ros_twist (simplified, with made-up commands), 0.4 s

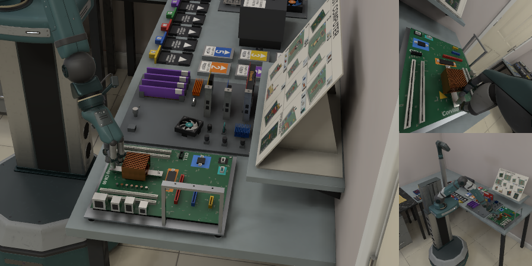R 495 420 58, 0 0 -100, 74 68 0, 0, tips 8 37 124, 23 58 125, 7 45 69. Base. Camera 1638 796 1040, -79 -11 -60, -16 99 2

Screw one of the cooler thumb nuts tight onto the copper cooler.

twist: {linear: {x: 0.000, y: 0.000, z: 0.000}, angular: {x: 0.00, y: 0.00, z: 0.00}}
gripper: {position: 0.001}
thumb: {thumb_x: 0.005, thumb_y: 0.003, thumb_z: -0.003}
index: {index_x: -0.004, index_y: -0.001, index_z: 0.000}
middle: {middle_x: 0.000, middle_y: 0.000, middle_z: 0.000}
cmd_vel: {linear: {x: 0.000, y: 0.000}, angular: {z: 0.000}}
